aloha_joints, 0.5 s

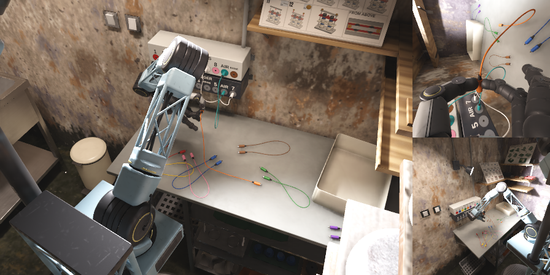R joints -1 50 45 106 -85 104 -22, 687 125 258, 32 -86 -40, -6 40 -92, 4, tips 0 -18 157, 30 95 176, 0 10 159, -30 95 176. Torso joints 595. Base. Camera -249 -486 1239, 59 37 -72, 52 -85 -2
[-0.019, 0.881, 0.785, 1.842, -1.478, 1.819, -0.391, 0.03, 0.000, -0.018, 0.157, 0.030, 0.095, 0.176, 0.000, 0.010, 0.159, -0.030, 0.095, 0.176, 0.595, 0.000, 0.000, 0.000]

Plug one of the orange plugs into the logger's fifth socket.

[-0.174, 0.953, 0.612, 1.554, -1.480, 1.743, -0.557, 0.00, 0.000, -0.001, 0.147, 0.030, 0.095, 0.176, 0.000, -0.018, 0.140, -0.030, 0.095, 0.176, 0.594, 0.000, 0.000, 0.000]
